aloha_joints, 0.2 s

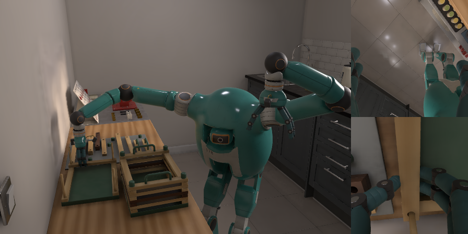R joints 94 96 -93 68 115 -71 -58, 482 -597 850, 3 6 -100, 69 72 6, 19, tips 0 -18 145, 12 18 147, -12 18 146. L joints 140 92 -77 103 -58 115 -41, 399 313 1169, 0 0 -100, 0 -100 0, 126, tips 0 75 145, 12 -74 147, -12 -74 147. Torso joints 411. Base. Camera 1425 591 1552, -80 -52 -31, -54 84 -2
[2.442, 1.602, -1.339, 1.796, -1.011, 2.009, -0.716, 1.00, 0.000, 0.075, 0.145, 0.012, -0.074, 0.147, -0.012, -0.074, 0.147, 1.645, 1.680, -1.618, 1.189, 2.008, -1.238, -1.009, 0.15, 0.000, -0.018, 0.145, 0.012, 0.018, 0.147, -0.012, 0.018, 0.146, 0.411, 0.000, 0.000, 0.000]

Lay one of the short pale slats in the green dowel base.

[2.442, 1.602, -1.339, 1.797, -1.010, 2.009, -0.715, 1.00, 0.000, 0.075, 0.145, 0.012, -0.074, 0.147, -0.012, -0.074, 0.147, 1.638, 1.690, -1.618, 1.188, 2.011, -1.239, -1.023, 0.04, 0.000, 0.010, 0.131, 0.012, -0.008, 0.135, -0.012, -0.006, 0.135, 0.411, 0.000, 0.000, 0.000]
